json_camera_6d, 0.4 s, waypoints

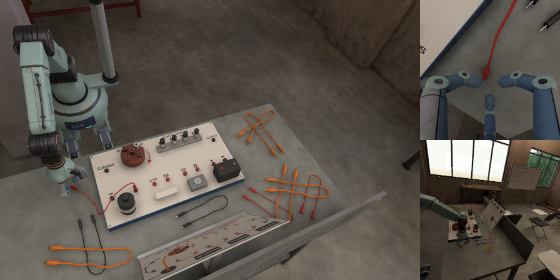R -530 168 1067, -10 62 78, -73 49 -48, 30, tips 0 -23 132, 20 12 132, -20 11 132. Base. Camera 1047, 10 -61 -79
{"arm": {"position": [-0.530, 0.168, 1.067], "rotation": [0.678, 0.617, -0.400, -0.728, 0.490, -0.479], "gripper": 0.030, "thumb": [0.000, -0.023, 0.132], "index": [0.020, 0.012, 0.132], "middle": [-0.020, 0.011, 0.132]}, "base": [0.000, 0.000, 0.000]}

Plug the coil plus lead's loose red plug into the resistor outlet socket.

{"arm": {"position": [-0.528, 0.172, 1.073], "rotation": [0.733, 0.526, -0.431, -0.680, 0.558, -0.475], "gripper": 0.031, "thumb": [0.000, -0.023, 0.132], "index": [0.020, 0.011, 0.133], "middle": [-0.020, 0.012, 0.132]}, "base": [0.000, 0.000, 0.000]}
